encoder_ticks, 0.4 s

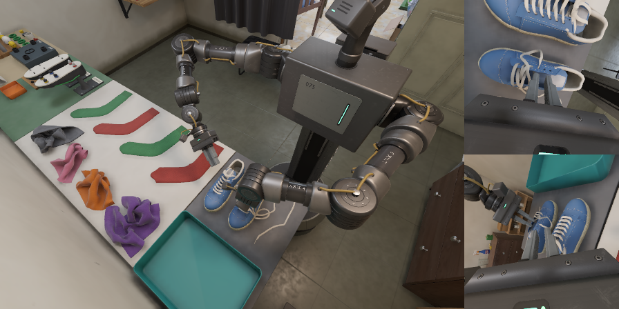R joints 96 70 -112 123 -19 11 -58, 482 -229 190, 30 79 -53, 49 -60 -63, 14. L joints 91 -2 -96 74 -75 20 84, 485 -54 113, -27 -22 -94, -95 -8 29, 12. Torso joints 721. Base. Camera 767 148 920, -41 -39 -83, -65 76 -4
3138,2846,769,3443,1827,2176,1383,14,3080,2031,954,2895,1193,2280,3009,12,721,0,0,2048

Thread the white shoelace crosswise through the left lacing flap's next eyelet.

3141,2847,771,3445,1824,2176,1386,14,3100,2019,888,2910,1227,2306,3028,24,718,0,0,2048
